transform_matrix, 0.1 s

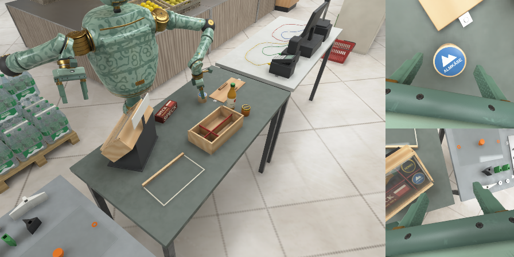R 391 -404 415, 46 -21 -86, 21 -92 34, 80. L 307 342 66, 10 17 -98, 85 -52 0, 92. Base. Camera 1355 -554 1020, -58 45 -68, 63 78 -2
right matrix: 0.863 0.207 0.461 0.391 0.334 -0.918 -0.213 -0.404 0.379 0.338 -0.861 0.415; gripper: 0.080
left matrix: 0.510 0.854 0.103 0.307 0.838 -0.520 0.167 0.342 0.196 0.001 -0.981 0.066; gripper: 0.092
base: 0.000 0.000 0.000

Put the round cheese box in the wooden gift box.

left matrix: 0.510 0.854 0.105 0.308 0.837 -0.521 0.167 0.343 0.197 0.003 -0.980 0.056
